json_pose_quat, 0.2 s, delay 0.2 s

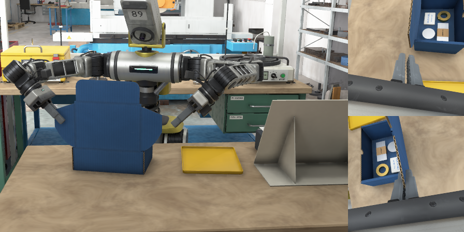R 585 -176 1022, 2 71 -70, 100 0 3, 2. L 581 194 1030, 23 -70 -67, -95 -1 -31, 6. Base. Camera 1992 365 1433, -96 -12 -26, -13 99 2
{"right": {"position": [0.585, -0.176, 1.022], "rotation": [0.262, -0.647, -0.659, -0.282], "gripper": 0.002}, "left": {"position": [0.581, 0.194, 1.030], "rotation": [0.163, 0.606, -0.685, 0.370], "gripper": 0.006}, "base": [0.000, 0.000, 0.000]}

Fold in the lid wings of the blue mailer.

{"right": {"position": [0.572, -0.177, 1.021], "rotation": [0.222, -0.628, -0.675, -0.317], "gripper": 0.000}, "left": {"position": [0.581, 0.194, 1.029], "gripper": 0.008}}
